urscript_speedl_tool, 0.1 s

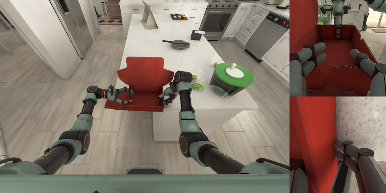R 132 604 423, -29 96 1, 96 29 -3, 5, tips 0 -22 144, 12 0 145, -12 -1 146. L -91 549 430, 99 13 -2, -3 7 -100, 45, tips 0 32 145, 12 -31 146, -12 -29 146. Base. Head 0 52. Camera 631, 0 79 62, 100 0 0

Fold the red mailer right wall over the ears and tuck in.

speedl(in_tool([0.000, 0.000, 0.000, 0.00, 0.00, 0.00]), a=5) # right
rq_move(255) # right
set_thumb([0.000, 0.000, 0.000]) # right
set_index([0.000, 0.000, 0.000]) # right
set_middle([0.000, 0.000, 0.000]) # right
speedl(in_tool([0.000, 0.000, 0.000, 0.00, 0.00, 0.00]), a=5) # left
rq_move(160) # left
set_thumb([0.000, 0.000, 0.000]) # left
set_index([0.000, 0.000, 0.000]) # left
set_middle([0.000, 0.000, 0.000]) # left
set_base([0.000, 0.000, 0.00])
set_head([0.00, 0.00])
